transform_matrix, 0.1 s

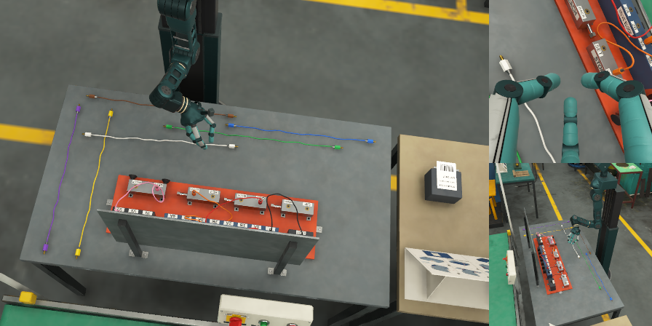R 356 124 137, 54 46 -71, 66 -75 1, 30, tips 0 -23 152, 21 12 152, -20 12 153. Base. Camera 1169 254 1927, -39 1 -92, -11 99 6
matrix: 0.525 0.661 0.535 0.356 0.471 -0.750 0.464 0.124 0.708 0.009 -0.706 0.137; gripper: 0.030; thumb: 0.000 -0.023 0.152; index: 0.021 0.012 0.152; middle: -0.020 0.012 0.153
base: 0.000 0.000 0.000

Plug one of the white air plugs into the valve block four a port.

matrix: 0.631 0.632 0.449 0.340 0.392 -0.760 0.519 0.135 0.669 -0.151 -0.727 0.129
